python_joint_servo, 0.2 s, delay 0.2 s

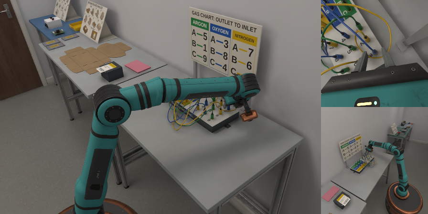R joints 16 16 85 36 79 86, 833 -82 952, 18 55 -81, 95 -32 0, 40. Base. Camera 20 -823 1717, 41 71 -57, 83 -55 -8
arm.servo_j([0.274, 0.282, 1.482, 0.635, 1.385, 1.493])
arm.gripper.move(0.040)
base.move(0.000, 0.000, 0.000)

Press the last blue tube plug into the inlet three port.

arm.servo_j([0.282, 0.239, 1.371, 0.562, 1.512, 1.581])
